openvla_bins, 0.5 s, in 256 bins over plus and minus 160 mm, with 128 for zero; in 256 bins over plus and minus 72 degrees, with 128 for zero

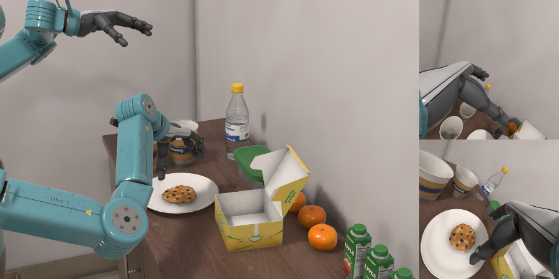R -72 59 1497, 12 86 50, 69 -43 58, 96, tips 15 -12 123, 21 105 124, 4 107 125. L -176 -247 1484, 86 47 -17, -39 42 -82, 96, tips 15 12 123, 21 -106 124, 4 -106 125. Camera 799, -1 -90 -43

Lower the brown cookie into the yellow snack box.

124 166 162 120 122 134 255 128 128 128 128 128 128 128 128 128 128 128 128 128 128 128 255 128 128 128 128 128 128 128 128 128
